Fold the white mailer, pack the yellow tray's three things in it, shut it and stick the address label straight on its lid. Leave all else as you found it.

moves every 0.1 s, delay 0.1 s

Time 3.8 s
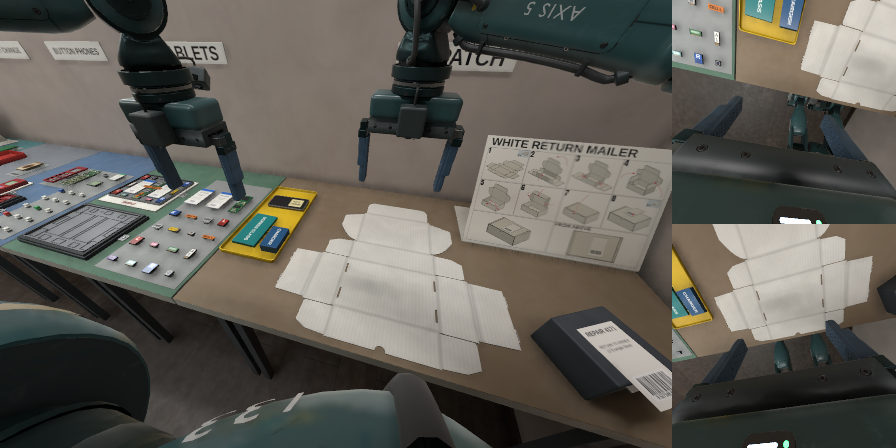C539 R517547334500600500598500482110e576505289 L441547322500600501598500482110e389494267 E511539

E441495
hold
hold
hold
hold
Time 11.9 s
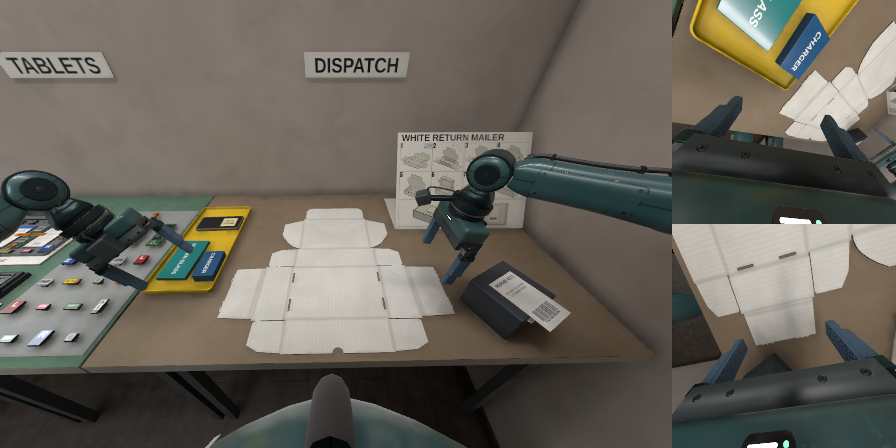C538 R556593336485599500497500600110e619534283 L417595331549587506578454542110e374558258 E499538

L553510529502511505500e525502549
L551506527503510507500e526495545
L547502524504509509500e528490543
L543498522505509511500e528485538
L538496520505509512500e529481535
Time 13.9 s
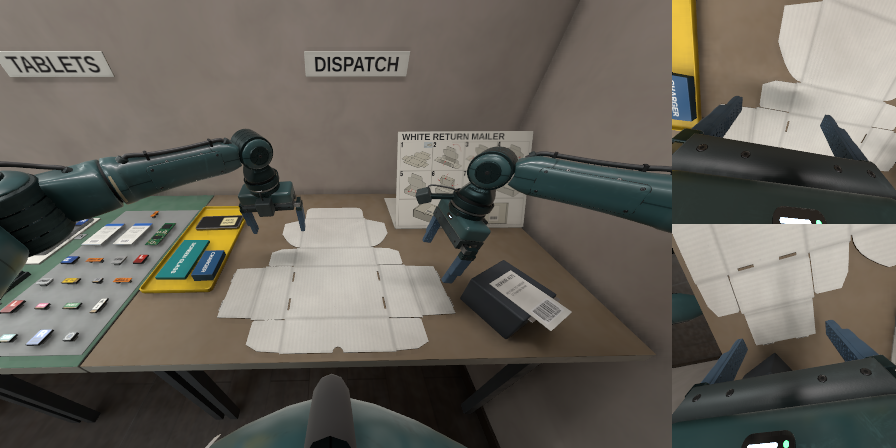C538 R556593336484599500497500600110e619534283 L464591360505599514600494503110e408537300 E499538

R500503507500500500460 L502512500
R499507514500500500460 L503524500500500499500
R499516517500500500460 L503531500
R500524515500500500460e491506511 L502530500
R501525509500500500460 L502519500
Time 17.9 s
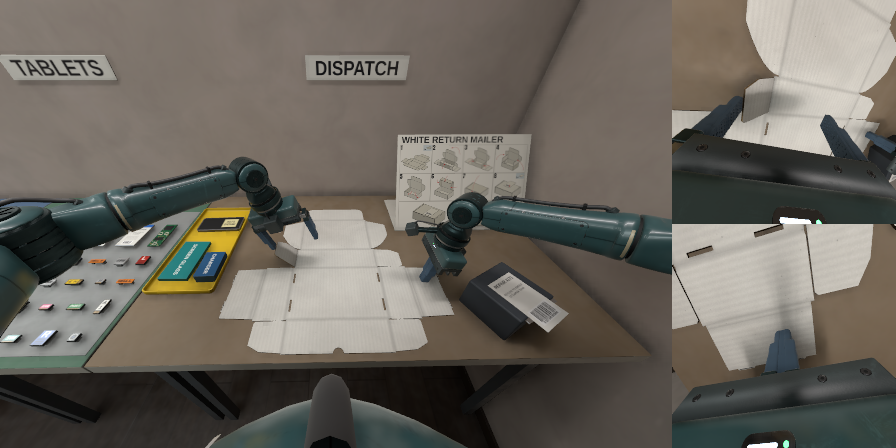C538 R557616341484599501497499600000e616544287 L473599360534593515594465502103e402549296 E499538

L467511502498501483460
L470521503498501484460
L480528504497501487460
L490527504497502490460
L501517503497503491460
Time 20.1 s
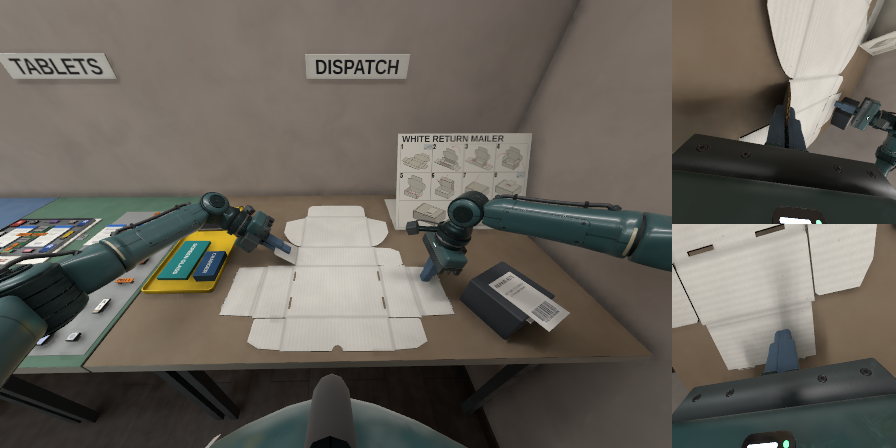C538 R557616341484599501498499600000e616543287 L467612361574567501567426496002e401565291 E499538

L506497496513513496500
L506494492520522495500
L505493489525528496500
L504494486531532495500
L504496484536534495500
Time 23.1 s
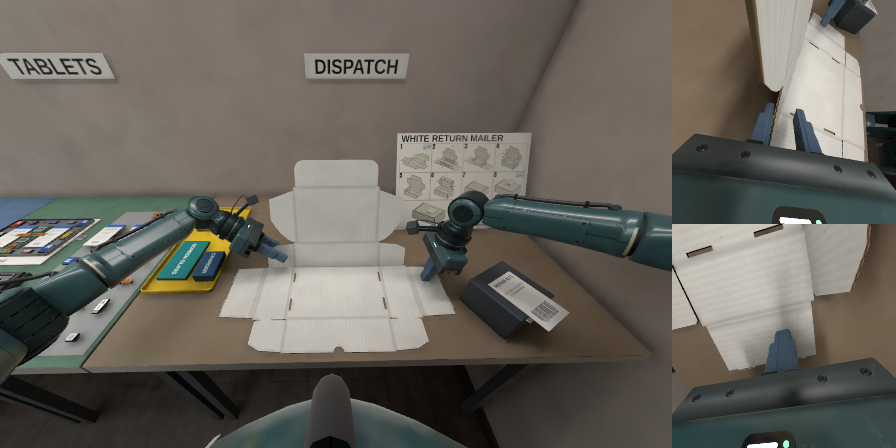C538 R558616341484599501498499600000e616543287 L467607353579561498517476404037e396570285 E499538

hold
hold
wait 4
L501502502
hold
hold
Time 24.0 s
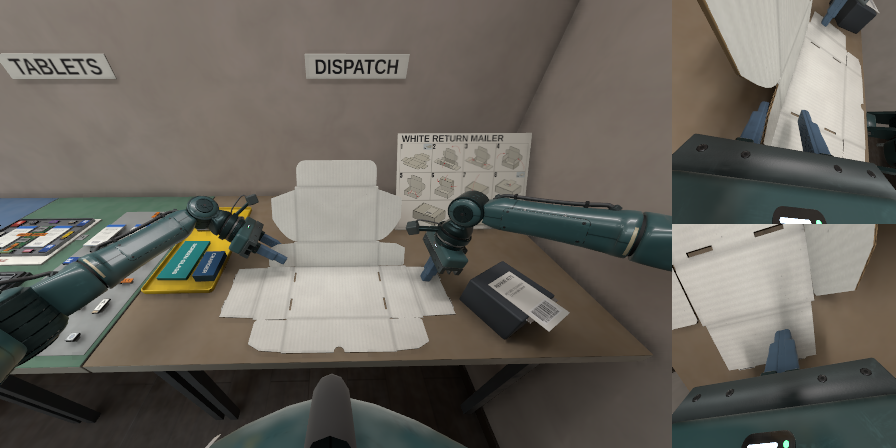C538 R558616341485599501498499600000e616543287 L467607353579561499517476404042e396570285 E499538

hold
R500511497498499500540 L491495502
R500504497498499500540 L482488501499499500460
R499494496499500501540 L475480499496496501460
R497484495500500501540 L475477494491492501460
R491477492501500500540 L487482487484486502500
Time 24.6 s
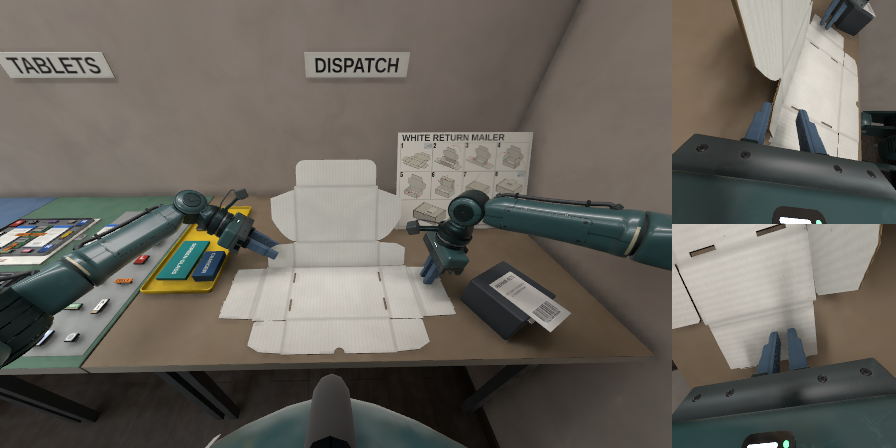C538 R557615339485599499498500600016e616543286 L460602352579561499520474406032e392567282 E499538

R484478486500500500540e501488499 L502492482477480503500e491495493
R479485480501500500540e500490500 L509497480474477503500e487490489
R476492476501500500540e499494501 L511498479473476503500e486485490
R474495475501500500540 L511498479473475504500
R474496475501500500540 L514498480473476504500
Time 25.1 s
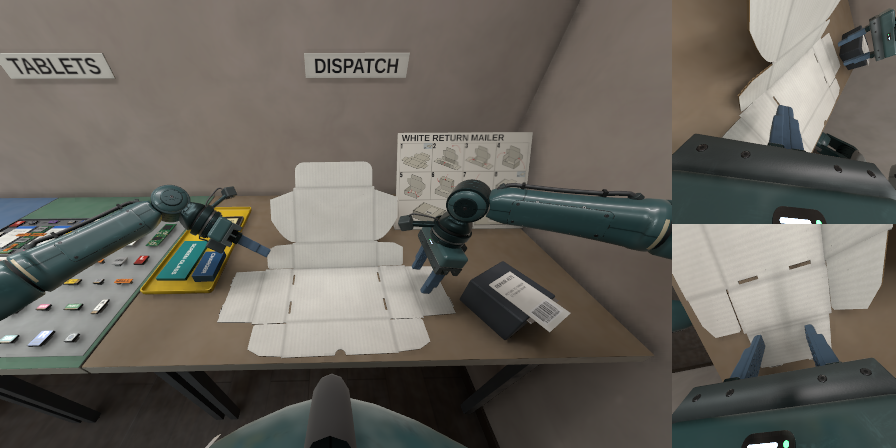C538 R547605329485599502498498600066e616538286 L461596342575566502555439443000e383560275 E499538

R473496474501500500539 L519500481474476504500
R473495475501500500500 L526503483475477505500
R474495475501500499500 L538508489480482507500
R474496475501500499500 L549514496487488508500
R473498477501500500500e484495514 L554517502494494508500
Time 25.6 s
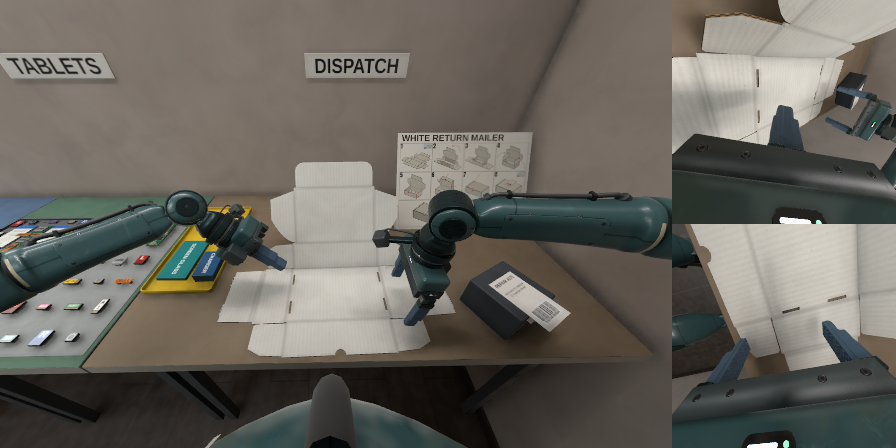C538 R533602315486599504498496600109e611536291 L477598334567574501574433497000e389559282 E499538

R471501479e479496517 L553518506498498507500e539502535
R469506484501500500500 L547521506500499506500
R469510489 L538524505500499505500
R473512494 L522526503500500503500
R478513499 L507524502
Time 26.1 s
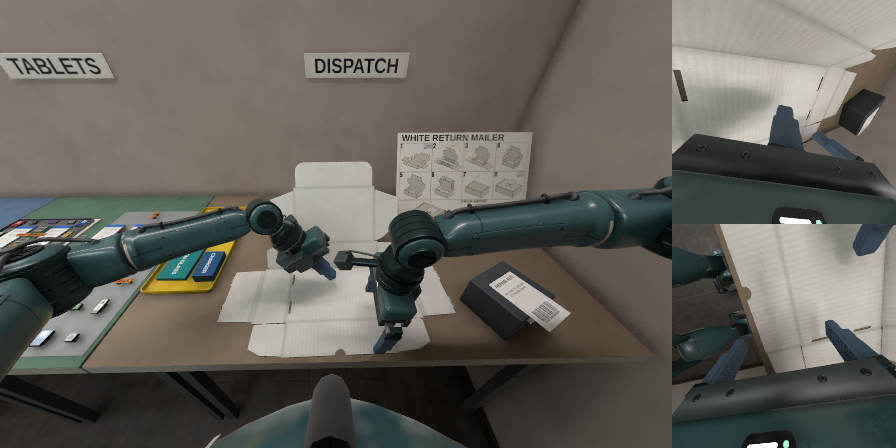C538 R516605306486599506498494600109e597537301 L502610336558581501581442502000e407562296 E499538

R483511500 L500521501
R488508500 L500516500
R494504501 L500511499
L500511499
hold
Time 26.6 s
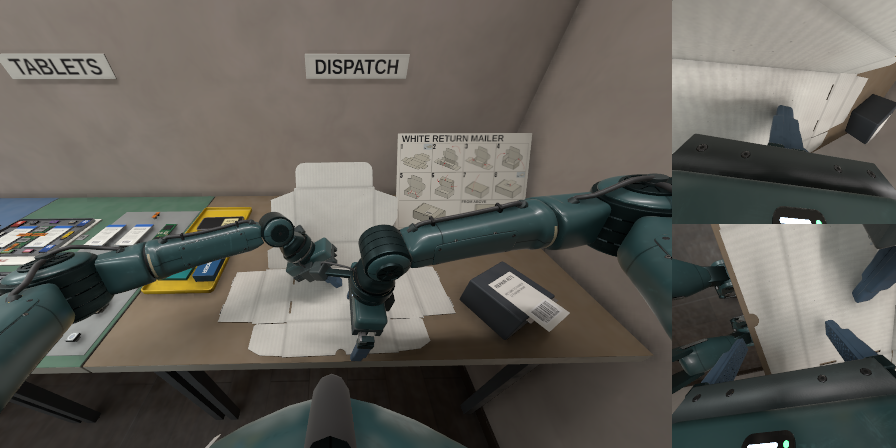C538 R510609306486599506498494600109e591540305 L502616337558581502581441501000e408565296 E499538

hold
hold
hold
R501501502
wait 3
R501508502500499500500 L499514499
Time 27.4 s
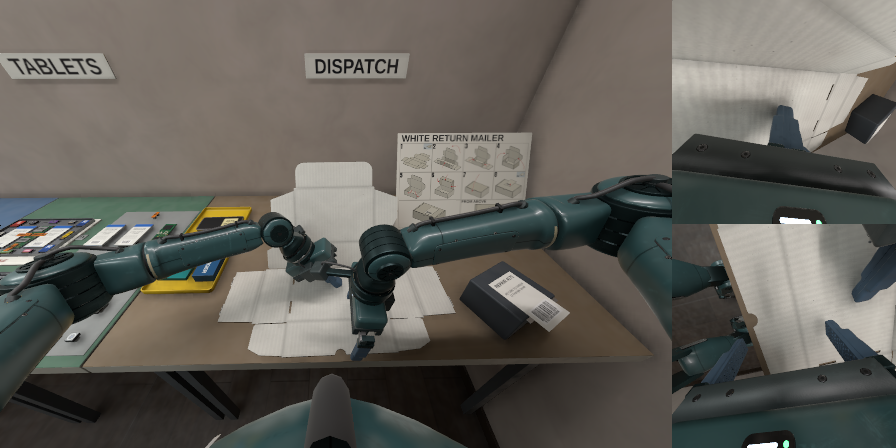C538 R510609306486599506498494600109e592540304 L502616337559581502581441501000e408565296 E499538

R502516502500498500500 L498517499
R501517503500498500500
R501513504
R500507506
R500502509
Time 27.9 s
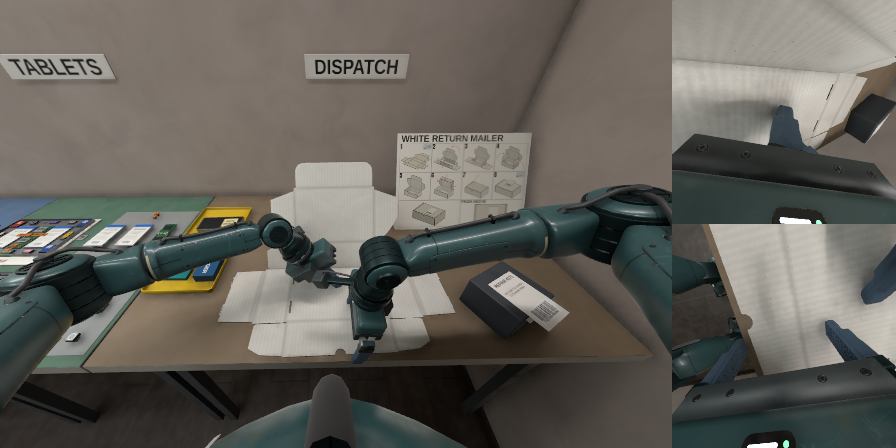C538 R510615307486599506495494600109e591543305 L502616337559580502580441501000e407565296 E499538

R500502511500500500500
R500503511e498496501
R499505508e499498501
R500506507
R500507507 L498517498
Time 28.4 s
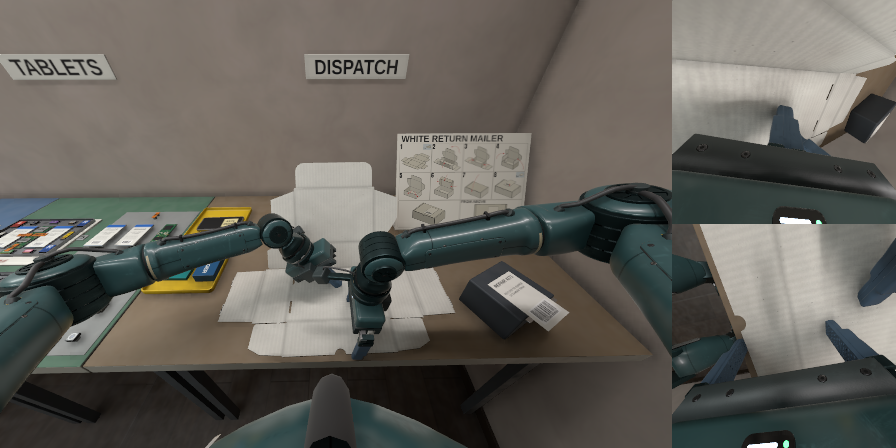C538 R510616310486599503495497600110e591543305 L502616338559580502580440501000e407565296 E499538

hold
hold
R500501508
R500496509505501500500
R499491510506501501500
R499487510506500501500
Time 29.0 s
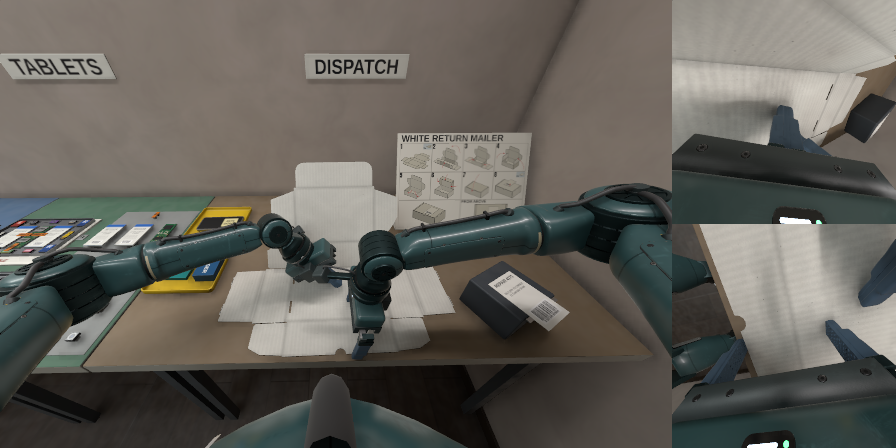C538 R510615310486599504495496600110e591542305 L502616338560580502580440501000e407565296 E499538

R499484512506500501500
R499483513507501501500
R499482515507501500500
R499482517507500500500
R499484519508500501500
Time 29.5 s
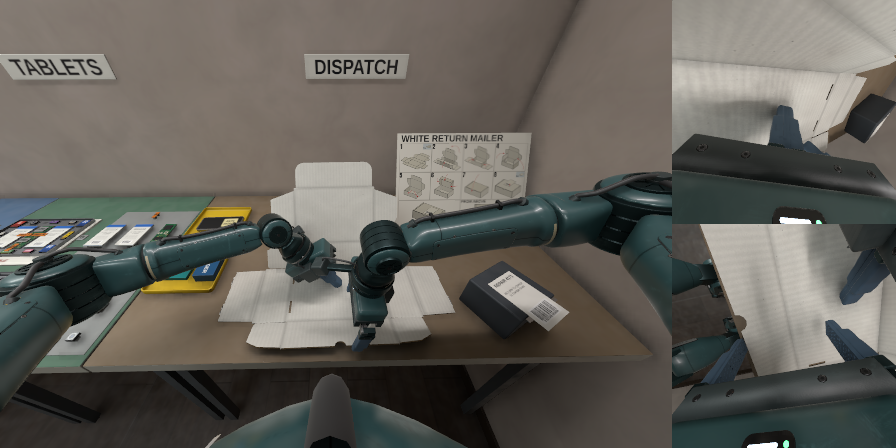C538 R510608311486599510495490599110e592538305 L502616338560580502580440501000e407565296 E499538

R499486518508501501500
R500487508509501501500
R500491495510501501500
R500504484508500501500
R500517481506500500500e496505503
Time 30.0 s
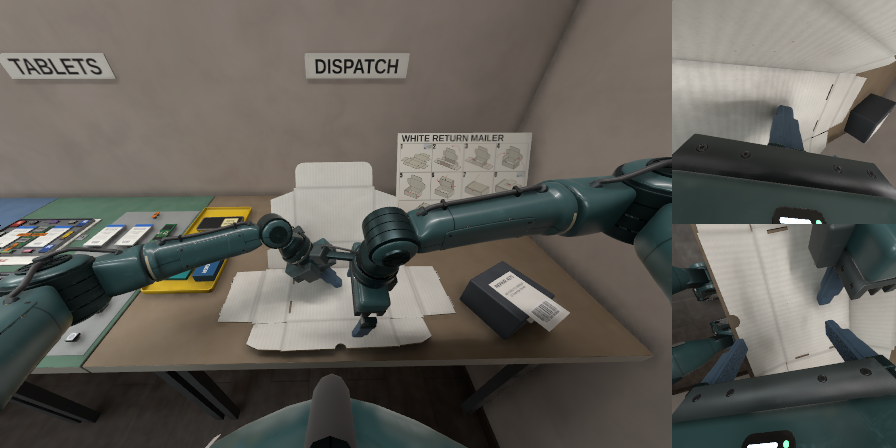C538 R510600313485597521496478597109e592534304 L502616337560580502580440501000e407565296 E499538

R501524488504500500500e494510503 Le502500501
R501524498e497513502
R500516507501500500500e499508502
R499505514 Le503505499
R499495515
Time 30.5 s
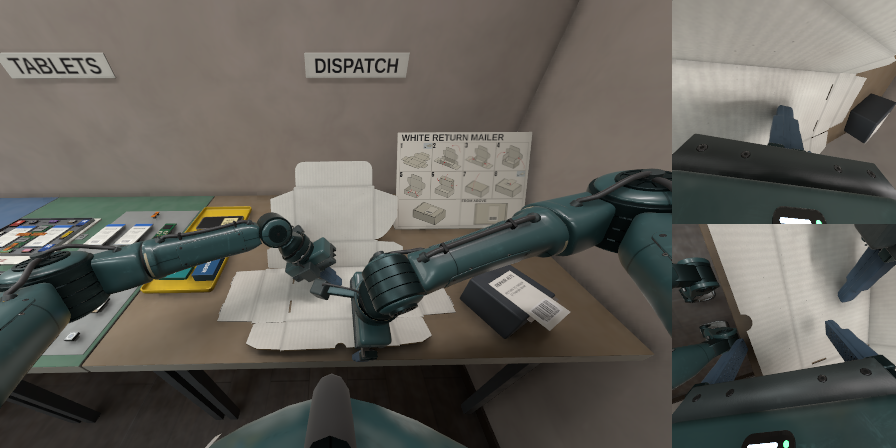C538 R510611309485595528496471596109e590540305 L502617337560580502580440501000e407565296 E499538

R501490514
R505485519500500501500
R509487523499500500500
R511491525497501500500
R511496524495500500482
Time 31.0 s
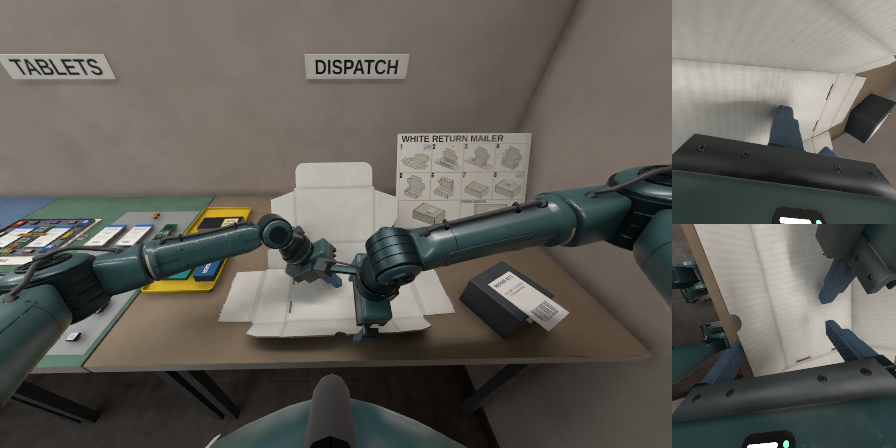C538 R511604315484596525495474596110e594536304 L502616338560580502580440501000e407565296 E499538

R508507518491500500500
R506519512487500499482e497507502
R504524509483500500500
R502523508483500501500
R500520506489500501500
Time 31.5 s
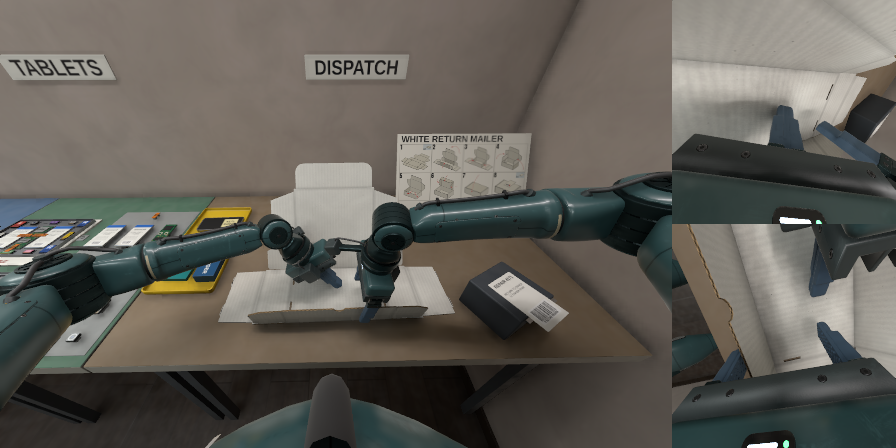C538 R515611322485599501496498600088e594541304 L502617337560580502580440501000e407565296 E499538

R500516504
R500513502
R500511502
hold
hold
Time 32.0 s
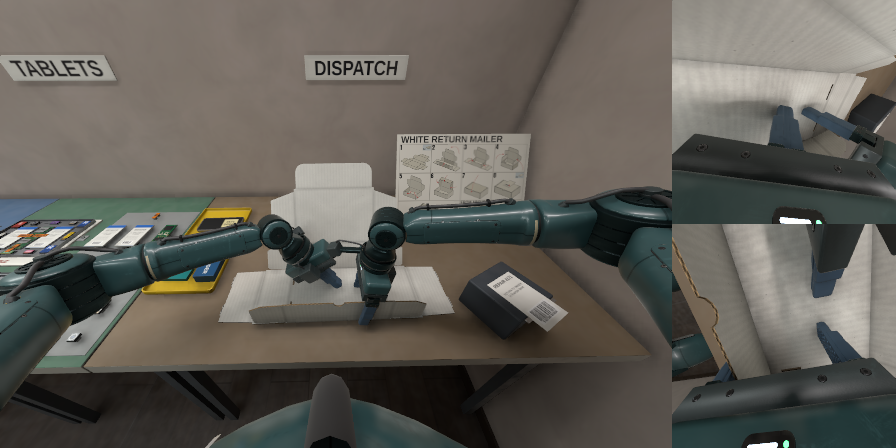C538 R515616323484599497496502600087e593543304 L502617338560580503580440501000e407565296 E499538

R501510501
hold
hold
L497506496498499503500
L494494494
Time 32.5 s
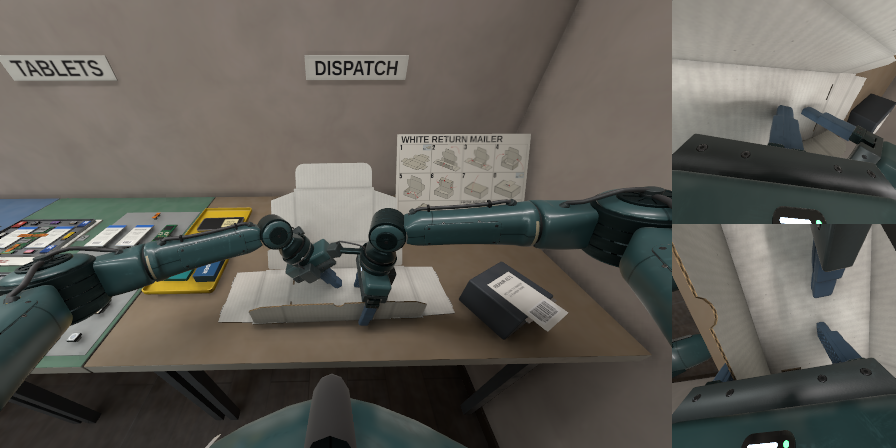C538 R515616323484599498496502600087e594543304 L502617338560580503580440501000e407565296 E499538

L490478489498499503500
L486462487500498503500
L475463480502498505500
L465470475503499508500
L458478471503499510500e468474479
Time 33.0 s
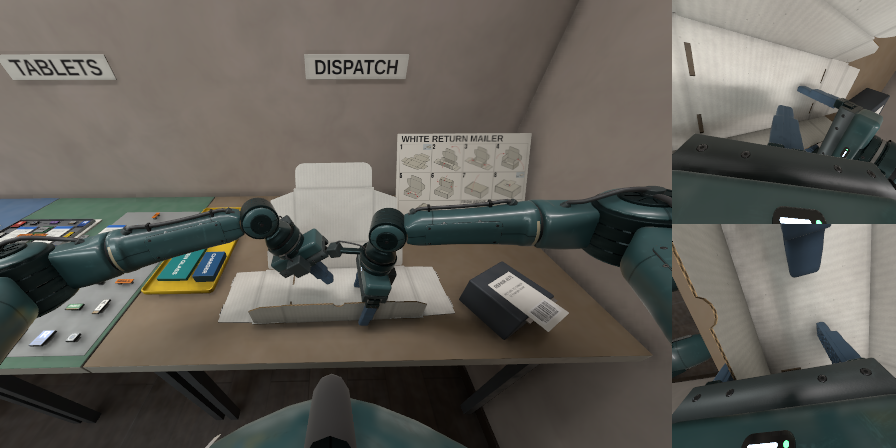C538 R515616323484599498496502600087e593543304 L495603330555584505584445503000e399557293 E499538

L456484469503499511500
L454493469503499512500
L453503470502499513500
L455517473501499514500
L462529479500499513500
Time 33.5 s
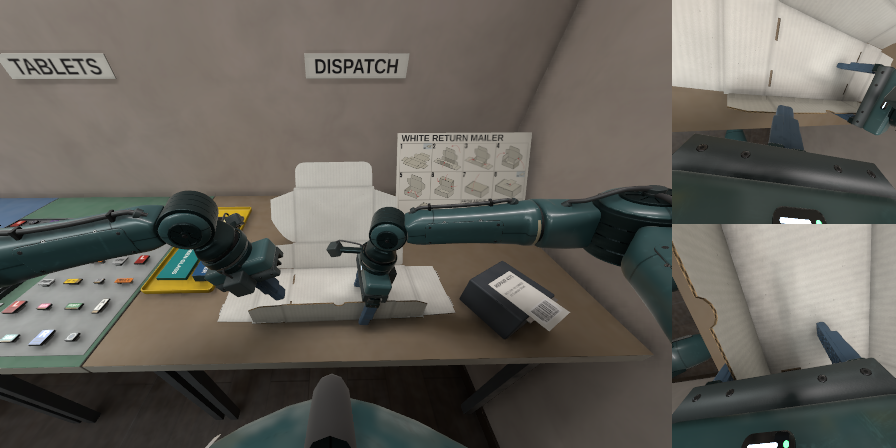C538 R515615323484599498496502600087e594543304 L469596311534593512594466503000e380546275 E499538

L479538490499500508500
L494540503
L498528516498500501500
L497513525498500500500
L502504530498500500500e510498515
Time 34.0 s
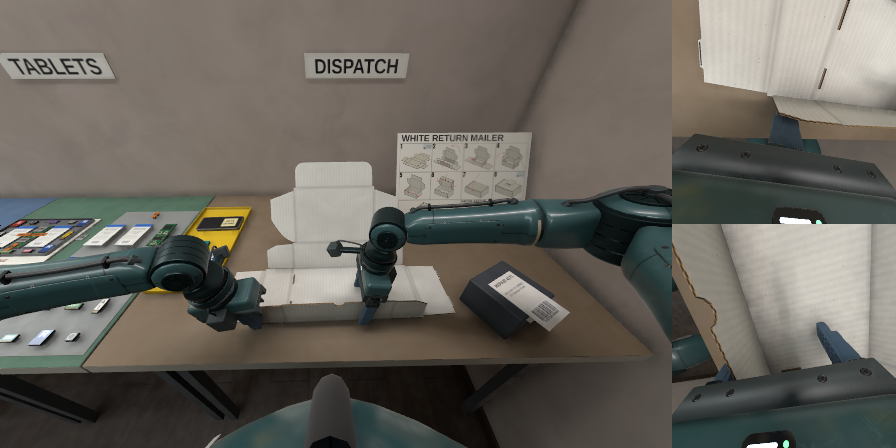C538 R515615323484599498496502600087e594543304 L461612310524596511597476503000e380551274 E499538

L508502531497500499500
L515501529495501497500
L521500524494501494500
L527500517493501492500
L530501510492501491500
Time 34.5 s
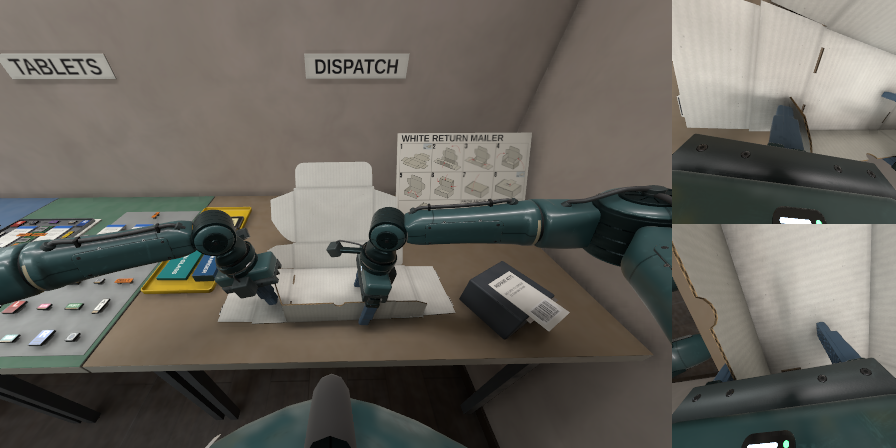C538 R515615323484599498496502600087e594543304 L468613325530595502595470504000e390553285 E499538

L531501502492501490500
L529500496493501490500
L525500489494501491500
L521501484495501492500
L515501484496501494500
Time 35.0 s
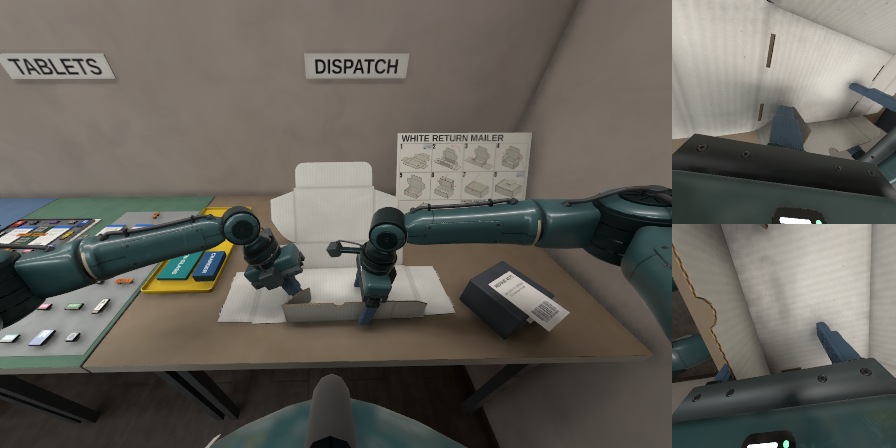C538 R515615323484599498496502600087e594543304 L482613324545589490589456507000e395558289 E499538

L509501487497500496500e498501498
L504501493498500497500
L500501501500500500500
L491502513502500504500
L482502523505499508500
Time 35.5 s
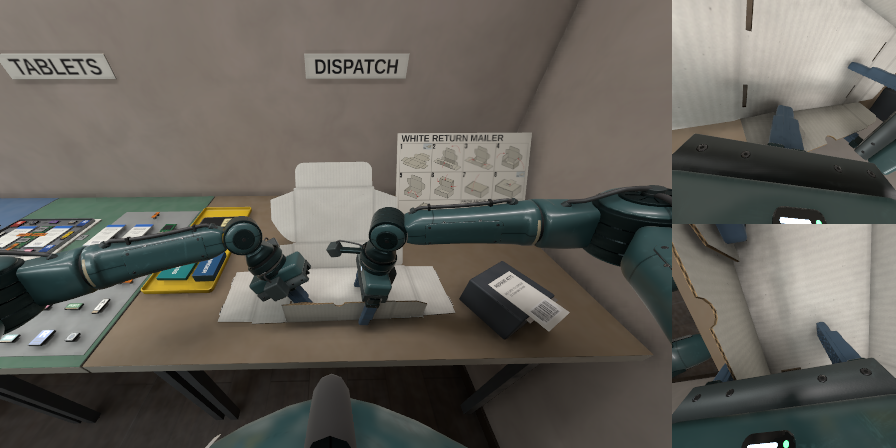C538 R515615323484599498496502600087e594543304 L486613319550586487587451508000e395558289 E499538

L472502522507499510500
L467501517507499511500
L478501509505499507500
L493501504
hold
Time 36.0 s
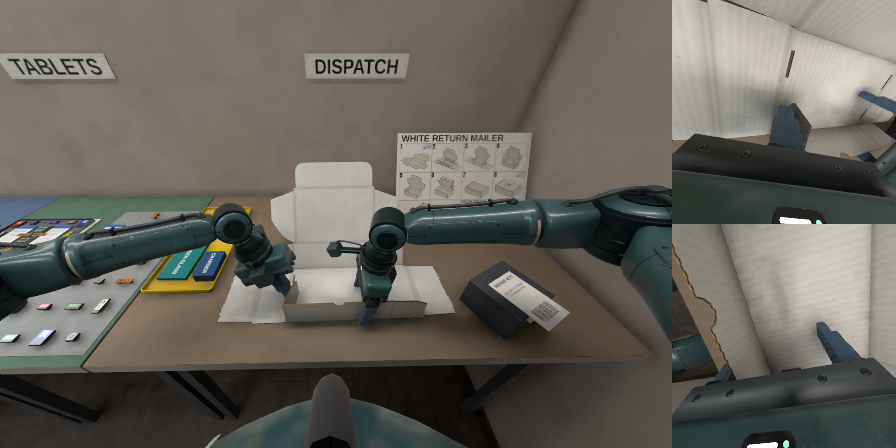C538 R515615323484599498496501600087e594543304 L474613327537593497593464505000e392555288 E499538

hold
hold
L482499509501500495500
L463496519503499489500
L451495526505498485500
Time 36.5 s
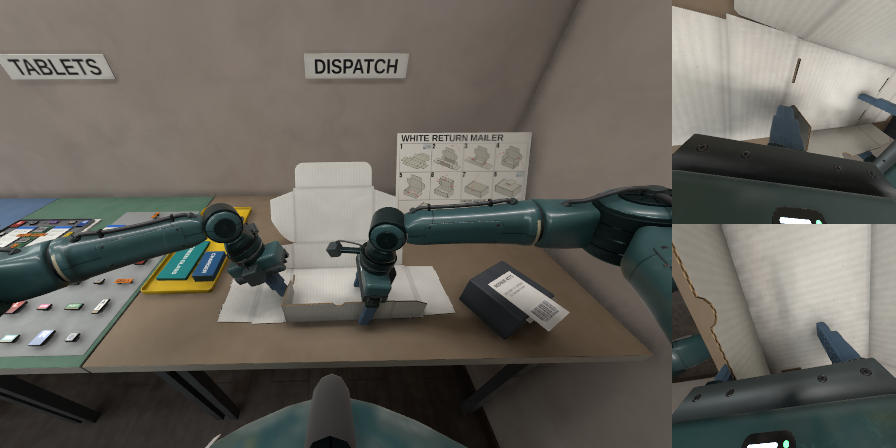C538 R515615323484599498496501600087e594543304 L465612331544590500590456505000e386555281 E499538

L451495532505499483500e479501472
L462497545505499484500
L478498557504499486500
L496502559503500487500
L511505554503500487500
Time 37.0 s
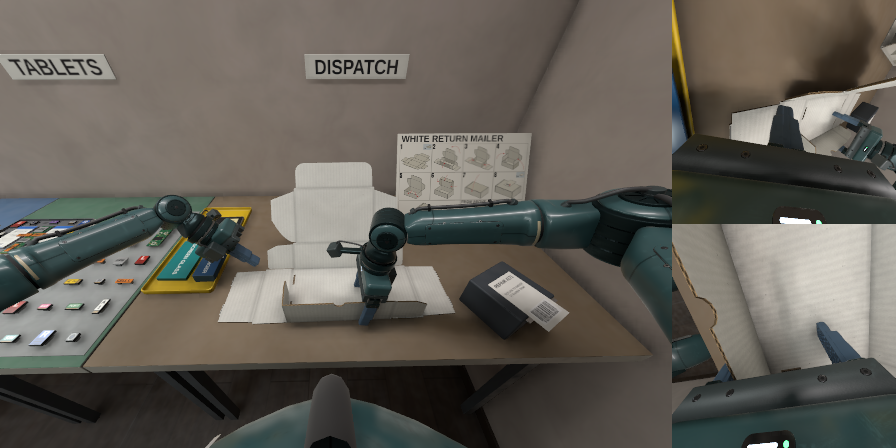C538 R515616323484599498496501600087e594543304 L449610355567574508574432502000e388560281 E499538

L527509529502500488500
L535510501501499492500e508512503
L522506480504498499500e485501485
L505501469507496506500
L504499462508496509500
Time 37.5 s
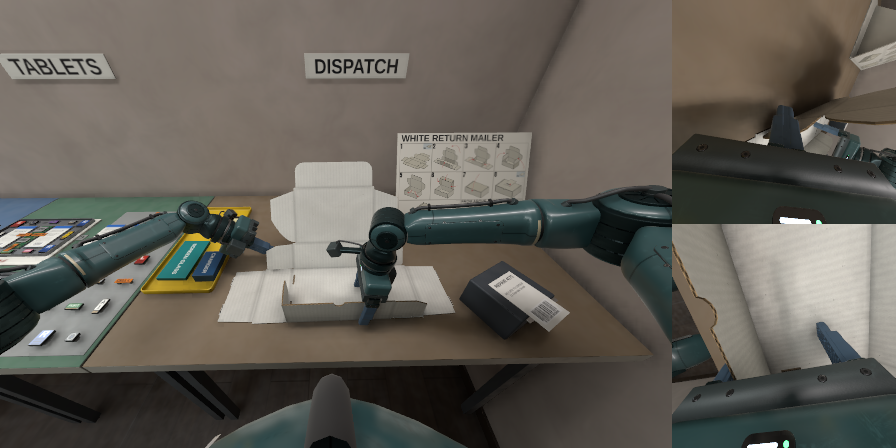C538 R515615323484599498496501600087e594543304 L459612357574566514567426499000e391565283 E499538

L510491466508496509500
L517490472503498512500
L523492480497499516500
L527494488491501519500
L529497495487502520500
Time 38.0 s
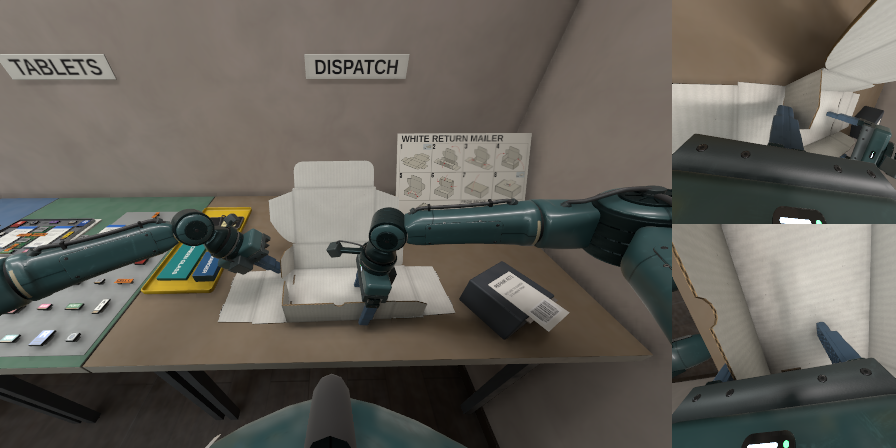C538 R515615323484599498496501600087e594543304 L469607341552583518585447499000e386555281 E499538

L529501503488502519500
L528504508493501516500e543488538
L524507513500499513500
L519508517506498511500
L513508517508498508500
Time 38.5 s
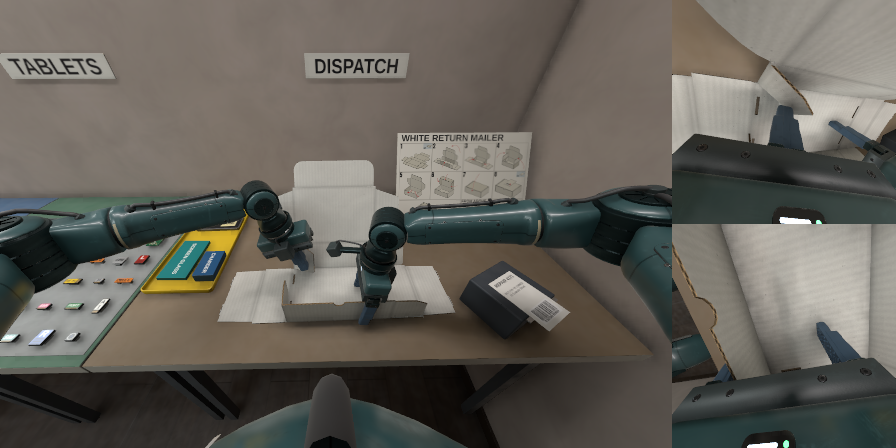C538 R515615323484599498496501600087e594543304 L483609346526596512596474503000e406549299 E499538

L508507514508499506500
L504505508505499503500
L500502502500500499500
L492497491492502494500
L484492482487502490500
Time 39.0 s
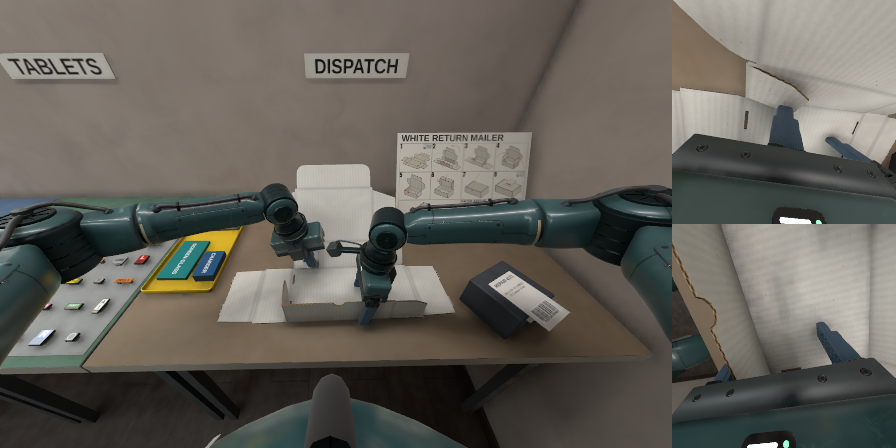C538 R515615323484599498496501600087e594543304 L483610347524596515597476503000e408550300 E499538

L474492482493502485500
L469492486501501482540
L474484491503500488540
L483473495502502496540e482487485
L489469497502512503540
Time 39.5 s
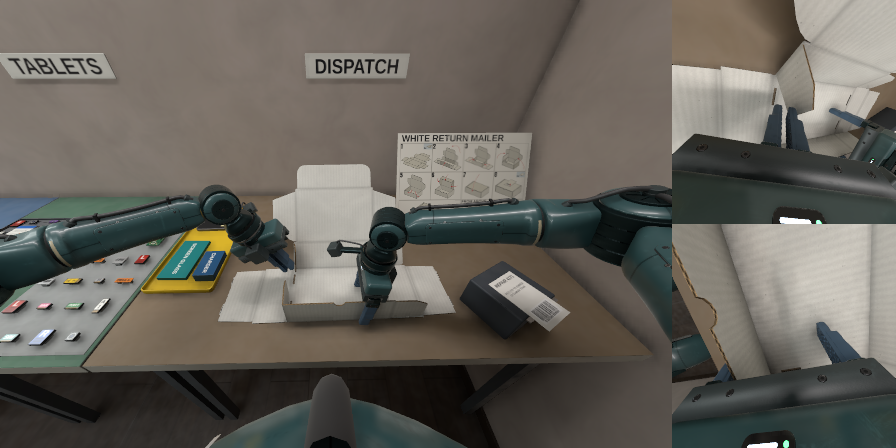C538 R515615323484599498496501600087e594543304 L471600340544589511589455501017e389550286 E499538

L490472496503523507540
L494483498505533510540
L499494499507539512540
L502499500507542512533
L501500501507542512500e519491516
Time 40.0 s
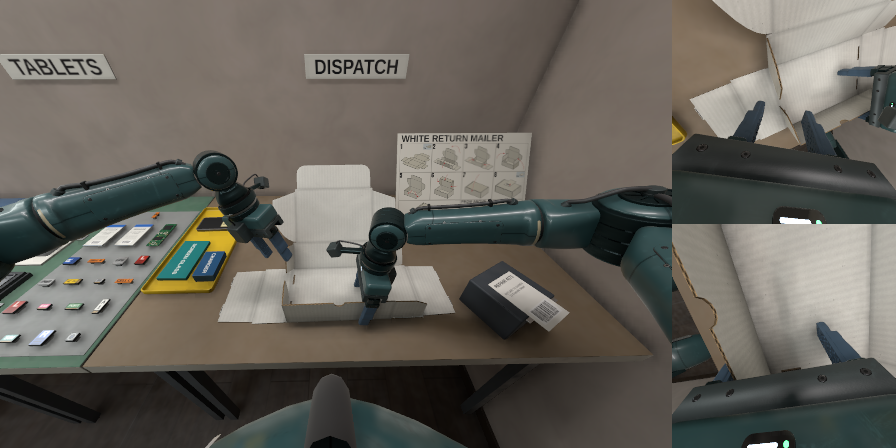C538 R515615323484599498496501600087e594543304 L468592338530596497578474443062e395545292 E499538

L500501501508542512500
L500501502508541512500
L501500503507539512500
L502500503506535510500
L506503505505526507500e514492508
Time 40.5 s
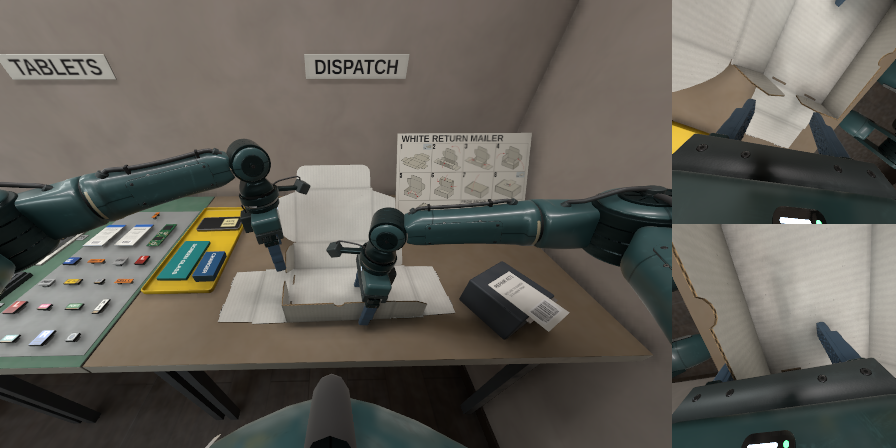C538 R515616323484599498496501600087e594543304 L469591338505600498519497402077e404541298 E499538

Re497503501 L510506507503516505500e515494508
L508504506501507502500e509499505
hold
L500502501500500500500
hold
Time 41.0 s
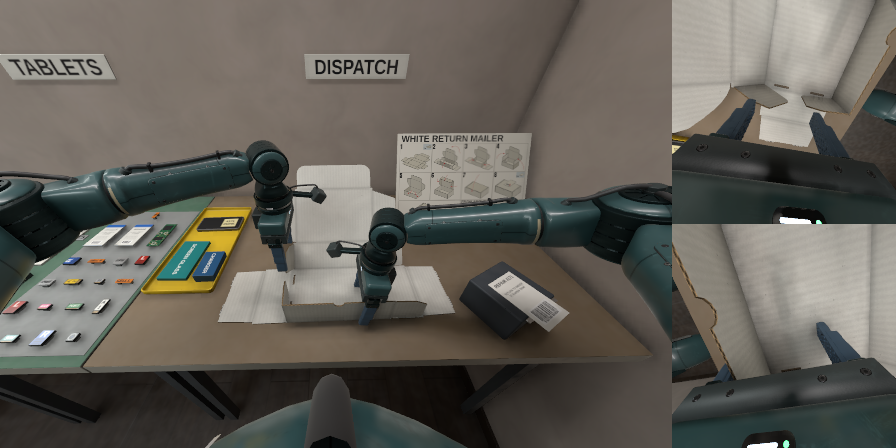C538 R515616323484599498496501600087e593542304 L472593340501600500505500400077e408539300 E499538

L500502502
L500509506
L500517508
L500516502
L501510494
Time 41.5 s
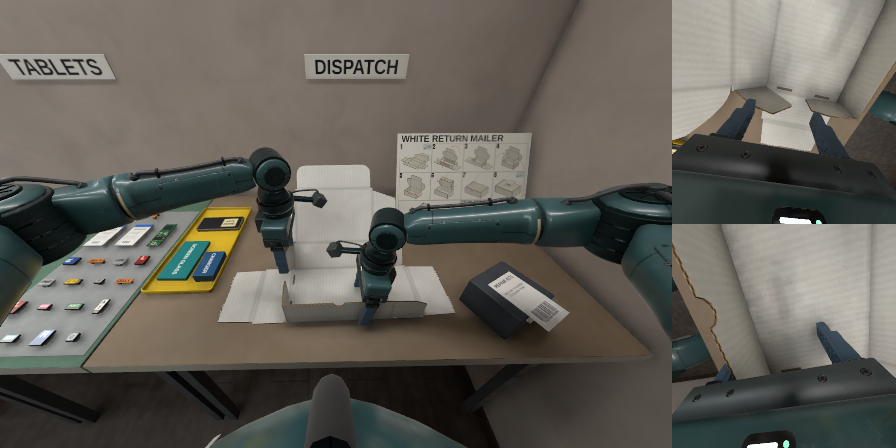C538 R515616323484599498496501600087e593542304 L472597341500600501505501400077e409542301 E499538

L501508489
L500508488
L500509489
L500510489
L499511489
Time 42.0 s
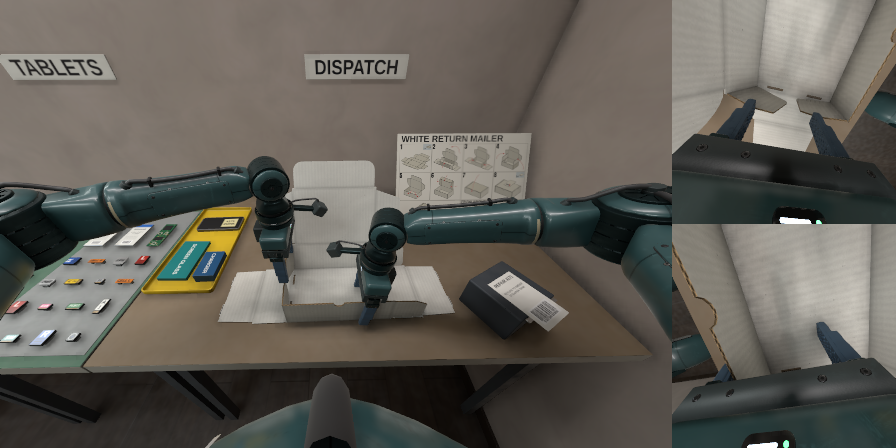C538 R515616323484599498496501600087e593542304 L472598335500600502505502400076e406542300 E499538

L499512490497500500496
L499514493
L500516497497499500494
L499518499
L499520499
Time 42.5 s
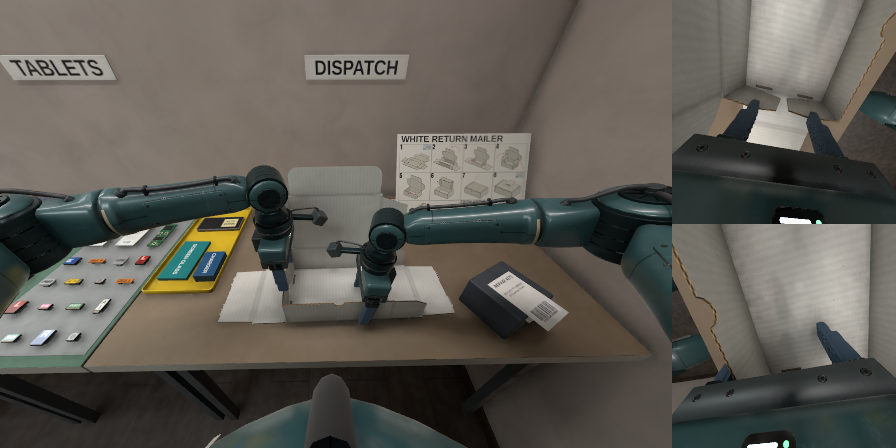C538 R515616323484599498496501600087e593542304 L472600332501600502505502400067e405544299 E499538

L499521499
hold
hold
R501497501499499500507 L498520499
R501482501501499500483 L497518499498500500497
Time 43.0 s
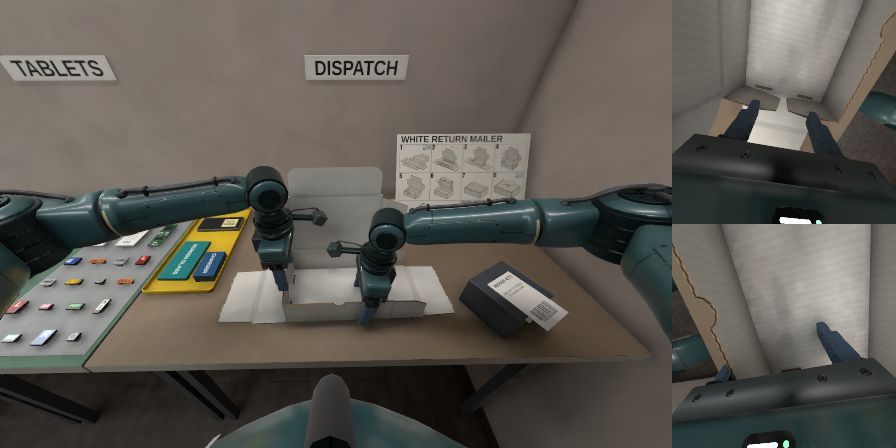C538 R515616323484599498495501600088e593542304 L472600332501600502505502400066e405544299 E499538

R501465497
R504456492499502500460
R511458489497513501460 L497517499498500501503
R518465488495527502460e524482483
R523480488493538503460e530487478
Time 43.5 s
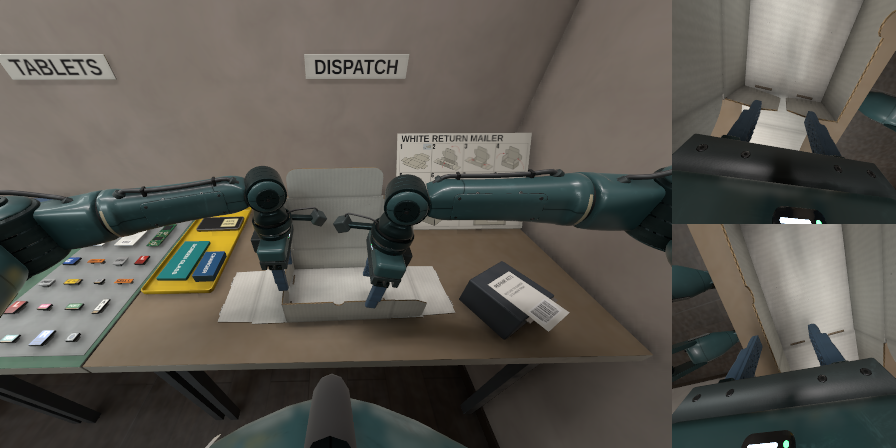C538 R520594318482598500516503599056e602532298 L472600331501600501505501400062e404544298 E499538

R526493489492545504460
R527499490492548504460
R527500491492549504461
R527501491492549504500
R528505491492547504500e525504469
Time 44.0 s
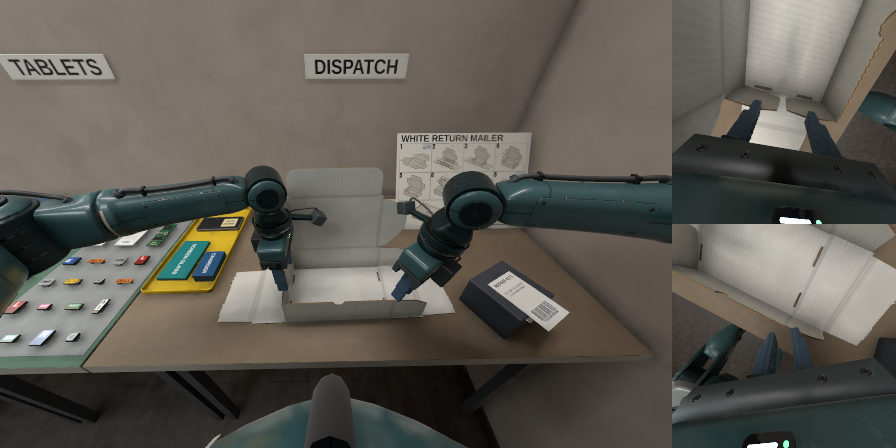C538 R533592312476597505581517556016e615532287 L472600331501600501505501400062e404544298 E499538

R526520493493538504500e522508471
R523535496495527503500
R513543500497515501500
R503542505
R500528516499500499500
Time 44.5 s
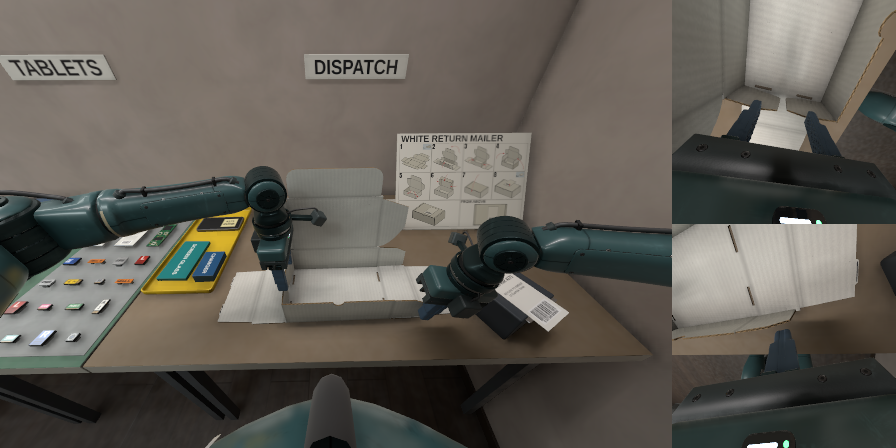C538 R544609310475596509597525506000e625540275 L472600331501600501505501400062e404544298 E499538

R501512526
R496504530498499500500
R490502530497499500500e483498522
R482501528495499503500e482499524
R476500523494499506500e481503523
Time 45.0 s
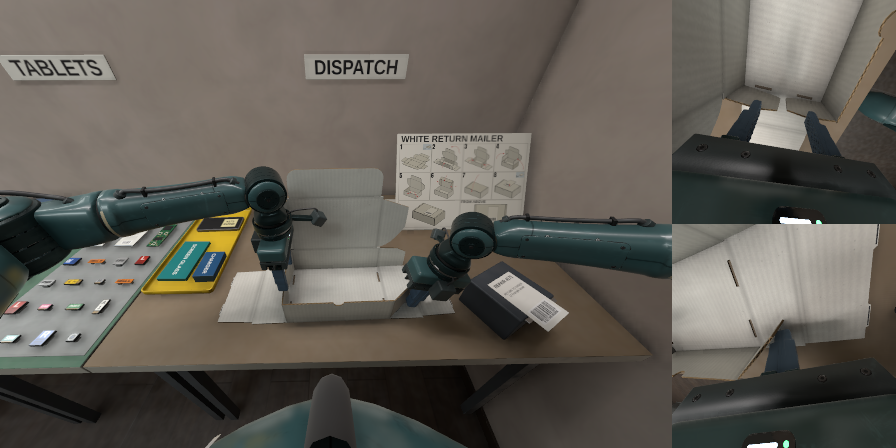C538 R540613324473596503596526506000e617541285 L472601331501600501505501400062e404544298 E499538

R472501516492499507500e482504520
R469501509491499508500
R469500500492499509500
R471501493493499509500
R475501487493499508500 L498517499
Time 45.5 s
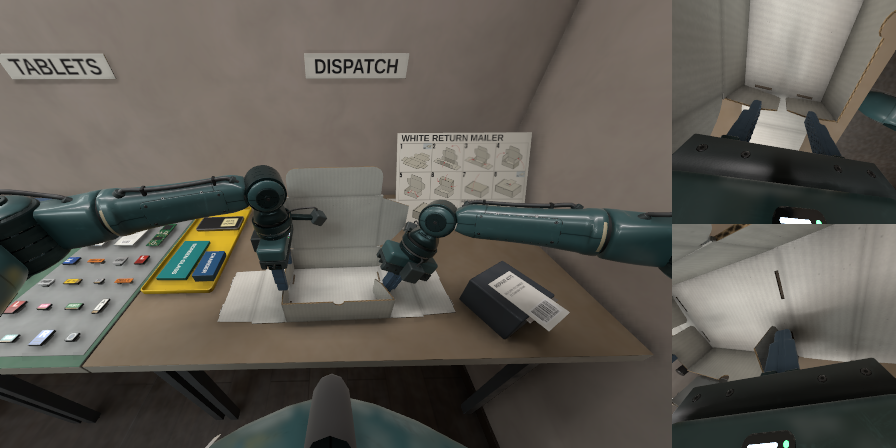C538 R526612327461591489592540503000e610543293 L472600331501600501505501400062e404544298 E499538

R480501483494500507500
R486501483495500506500
R492501486496499505500
R496501493
R500501501500500500500
